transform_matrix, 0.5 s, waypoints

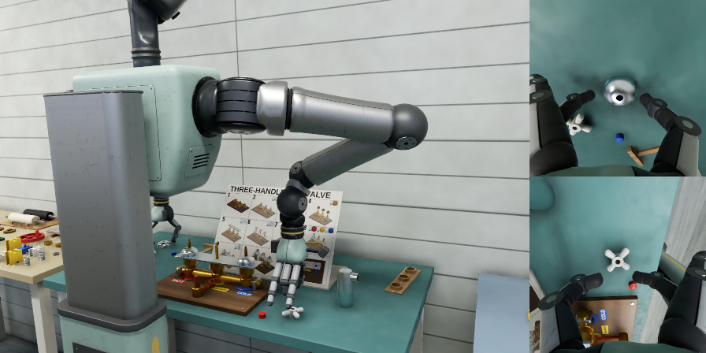R 228 -272 66, -5 -1 -100, -100 -7 5, 39, tips 0 -29 129, 23 102 130, 0 27 130, -23 103 129. L 546 424 23, -2 2 -100, 79 -61 -3, 64, tips 0 41 140, 23 -99 132, 0 -40 141, -23 -102 129. Base. Camera -732 -697 545, 88 45 -17, 45 -89 -4
right matrix: 0.075 -0.996 -0.047 0.228 -0.997 -0.074 -0.011 -0.272 0.008 0.048 -0.999 0.066; gripper: 0.039; thumb: 0.000 -0.029 0.129; index: 0.023 0.102 0.130; middle: 0.000 0.027 0.130; ring: -0.023 0.103 0.129
left matrix: 0.614 0.789 -0.021 0.546 0.789 -0.614 0.021 0.424 0.004 -0.029 -1.000 0.023; gripper: 0.064; thumb: 0.000 0.041 0.140; index: 0.023 -0.099 0.132; middle: 0.000 -0.040 0.141; ring: -0.023 -0.102 0.129
base: 0.000 0.000 0.000

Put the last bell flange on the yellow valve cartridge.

right matrix: 0.074 -0.996 -0.046 0.228 -0.997 -0.073 -0.012 -0.272 0.008 0.046 -0.999 0.065; index: 0.023 0.103 0.129
left matrix: 0.615 0.789 -0.018 0.546 0.789 -0.614 0.021 0.424 0.006 -0.027 -1.000 0.009; gripper: 0.028; thumb: 0.000 0.026 0.135; index: 0.023 -0.097 0.134; middle: 0.000 -0.017 0.135; ring: -0.023 -0.097 0.133
